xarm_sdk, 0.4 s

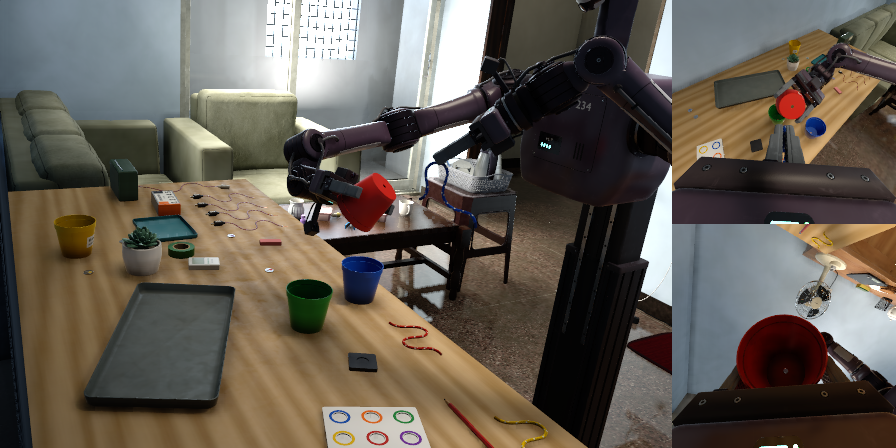R 617 -12 266, -11 99 11, -89 -4 -46, 78. L 551 88 370, 50 -58 -64, -76 -65 0, 4. Base. Camera 1270 893 607, -51 -79 -33, -85 51 9
right.set_servo_cartesian([616.5, -11.6, 265.8, -76.1, 61.8, 18.5])
right.set_gripper_position(606)
left.set_servo_cartesian([551.5, 87.6, 370.3, -180.0, -49.9, -49.6])
left.set_gripper_position(28)
base.move(0.0, 0.0, 0.0)

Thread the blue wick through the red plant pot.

right.set_servo_cartesian([616.5, -12.0, 265.9, -76.1, 61.8, 18.4])
right.set_gripper_position(583)
left.set_servo_cartesian([563.0, 46.8, 399.6, -180.1, -49.9, -49.7])
base.move(0.0, 0.1, 0.0)
